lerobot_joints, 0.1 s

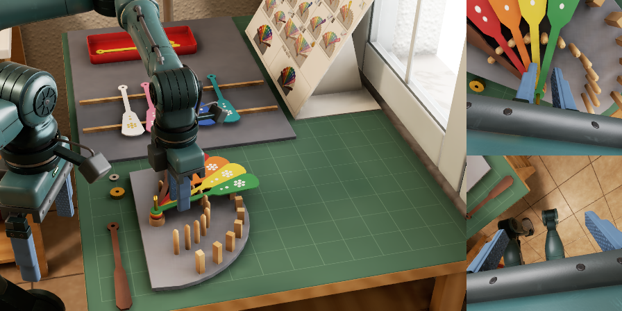R joints 107 45 -88 115 -72 98 -109, 385 -158 196, 0 0 -100, 0 -100 0, 110. L joints 95 32 -103 93 94 -80 97, 484 129 46, 0 0 -100, 59 -81 0, 22. Torso joints 246. Base. Camera 715 -800 808, -12 81 -58, 99 15 0
{"right_j1.pos": 107.5, "right_j2.pos": 44.8, "right_j3.pos": -87.7, "right_j4.pos": 114.8, "right_j5.pos": -72.5, "right_j6.pos": 97.8, "right_j7.pos": -108.5, "right_grip.pos": 100, "left_j1.pos": 95.1, "left_j2.pos": 32.0, "left_j3.pos": -102.6, "left_j4.pos": 93.5, "left_j5.pos": 93.7, "left_j6.pos": -80.1, "left_j7.pos": 96.8, "left_grip.pos": 20, "t1.pos": 245.9, "forward.pos": 0.0, "left.pos": 0.0, "turn_left.pos": 0.0}

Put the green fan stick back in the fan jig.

{"right_j1.pos": 107.5, "right_j2.pos": 44.8, "right_j3.pos": -87.7, "right_j4.pos": 114.8, "right_j5.pos": -72.5, "right_j6.pos": 97.8, "right_j7.pos": -108.5, "right_grip.pos": 100, "left_j1.pos": 96.8, "left_j2.pos": 32.0, "left_j3.pos": -103.6, "left_j4.pos": 93.6, "left_j5.pos": 95.1, "left_j6.pos": -80.0, "left_j7.pos": 96.6, "left_grip.pos": 20, "t1.pos": 246.3, "forward.pos": 0.2, "left.pos": -0.1, "turn_left.pos": 0.0}
